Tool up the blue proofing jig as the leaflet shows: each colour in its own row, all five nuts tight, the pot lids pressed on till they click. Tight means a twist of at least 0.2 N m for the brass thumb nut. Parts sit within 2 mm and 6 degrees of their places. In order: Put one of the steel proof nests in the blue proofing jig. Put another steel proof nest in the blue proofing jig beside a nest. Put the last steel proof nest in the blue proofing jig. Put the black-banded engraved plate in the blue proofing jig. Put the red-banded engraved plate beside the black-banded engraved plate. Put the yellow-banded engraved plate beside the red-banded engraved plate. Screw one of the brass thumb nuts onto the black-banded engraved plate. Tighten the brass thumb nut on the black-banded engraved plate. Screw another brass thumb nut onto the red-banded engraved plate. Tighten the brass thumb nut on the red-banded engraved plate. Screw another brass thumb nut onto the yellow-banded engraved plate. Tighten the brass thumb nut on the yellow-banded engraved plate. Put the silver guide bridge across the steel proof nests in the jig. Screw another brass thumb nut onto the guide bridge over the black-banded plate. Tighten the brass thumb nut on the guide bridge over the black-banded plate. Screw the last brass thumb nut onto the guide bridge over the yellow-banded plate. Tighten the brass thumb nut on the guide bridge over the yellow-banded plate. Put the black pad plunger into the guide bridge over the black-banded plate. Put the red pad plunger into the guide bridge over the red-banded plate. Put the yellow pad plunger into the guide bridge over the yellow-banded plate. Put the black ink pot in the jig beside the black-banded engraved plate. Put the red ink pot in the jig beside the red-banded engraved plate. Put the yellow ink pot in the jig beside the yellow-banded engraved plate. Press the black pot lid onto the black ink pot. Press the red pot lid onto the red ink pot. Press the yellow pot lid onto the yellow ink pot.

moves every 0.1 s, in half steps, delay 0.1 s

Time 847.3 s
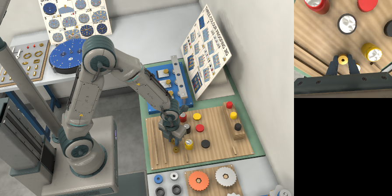C549 R493761402500600499578500438024e446628403

R503428549500464500500
R506440577500444500500
R508456602500428500500e477496519
R510466608500422500500
R509474612500420500500
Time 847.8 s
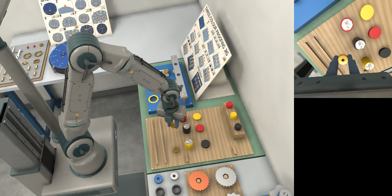C549 R495747417500600500596500471024e436623403

R509476612502420500500
R509474612502420500500
R509474610502420498500
R509474612502420498500
R509474610500420500500
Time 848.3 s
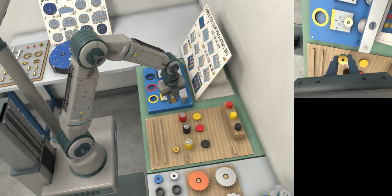C549 R497740446500600500591500542024e439626410

R509474610500422500500
R509474612502422500500e523528541
R507474612502422498500e524532544
R507476612500422498500e528538544
R509484610500430500500e534546549
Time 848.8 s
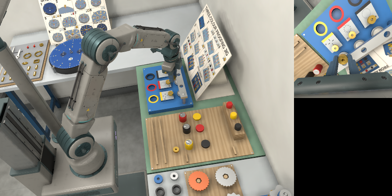C549 R500733475500600500541500591024e445633420

R509492612502440500500
R509502614502452500500
R509512612502464498500
R508520606500478498500
R507524594500488500500
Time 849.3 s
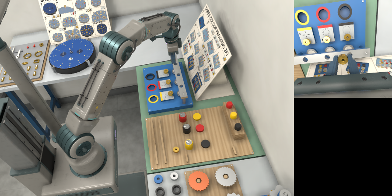C549 R503732504499600500491500600024e454648435

R506522572
R504518547
R501508522
hold
R502498500
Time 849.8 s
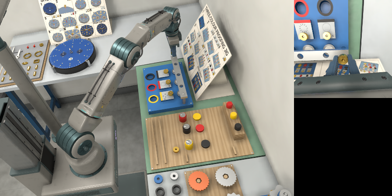C549 R504737521499600500486500599024e456665448

hold
hold
R500506500
R500512500
R500514500
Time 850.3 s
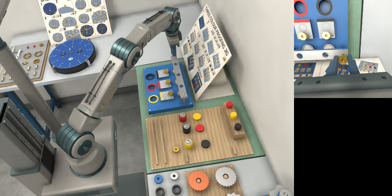C549 R504737521499600500486500599024e456665448

R500514500
R500516500
R500516500
R500510500
hold
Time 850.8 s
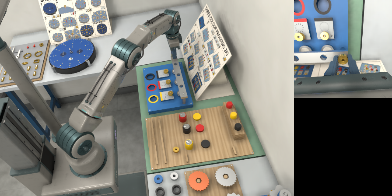C549 R504741521499600500486500599024e457667448

hold
R500502500500538500500
R500502500500578500500
R500502500500606500500
R500502500500618500500
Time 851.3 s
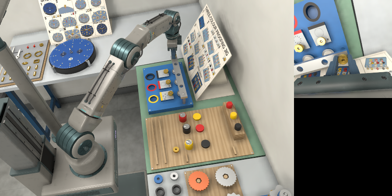C549 R504742521500600500521500598024e456666449

R500502500500626500500
R500502500500626500500
R500502498500626500500e478500515
R500502498500626500500
R500502498500626500500
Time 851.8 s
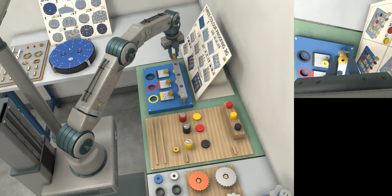C549 R504742521500600500597500525024e452666452

R500502498500624500500
R500502498500624502500
R500502498500624502500
R500502498500626500500
R500502498500626500500
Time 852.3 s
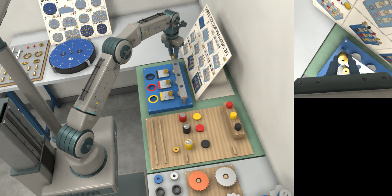C549 R504742521500600500565500424024e447667455

R500502498500624502500
R500502498500624500500e482508516
R500502498500626500500
R500502498500626500500
R500502498500624500500
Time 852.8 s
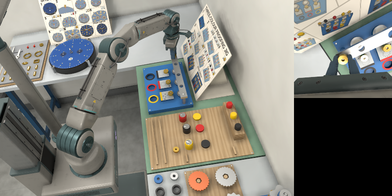C549 R504742521500600499459499409024e443668459

R500502498500622500500
R500502498500614500500
R500502498500598500500
R500502498500560500500
R500502498500516500510
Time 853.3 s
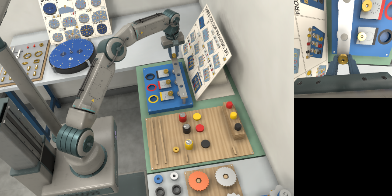C549 R504742521500600499402500482024e441670461

R500502498500464500509
R500500498500424500500
R500498500500396500500e507494495
R500498500500382500500
R500500500500376500500
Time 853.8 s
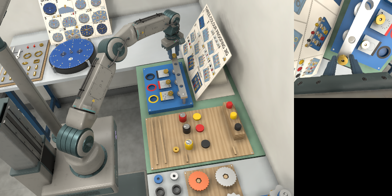C549 R504742521500600499424499435033e442669460

R500498498500376500500
R500498500500376500500
R500498500500376500500
R500500500500376502500
R500500500500376500500
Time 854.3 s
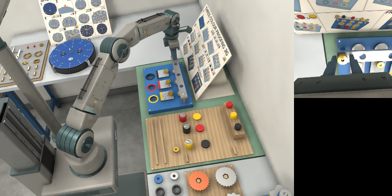C549 R504742521500600499525499403033e445667457

R500500500502376500500
R500498500500376500500e511498491
R500498500500376500500
R500500500500374500500
R500498498500374500500
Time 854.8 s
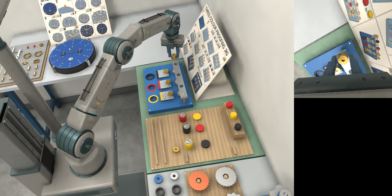C549 R504742521500600500598500480033e449666454

R500498498500376500500
R498500502500376500500
R500500500500376500500
R500500500500376500500
R500498500502378500500
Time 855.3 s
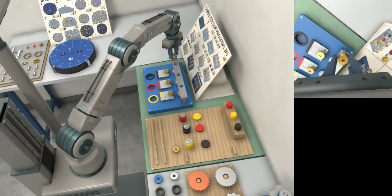C549 R504742521500600499561501579033e454666451

R500500500502386500500
R500500498500404500500
R500500498500442500500
hold
R500498500500496500500
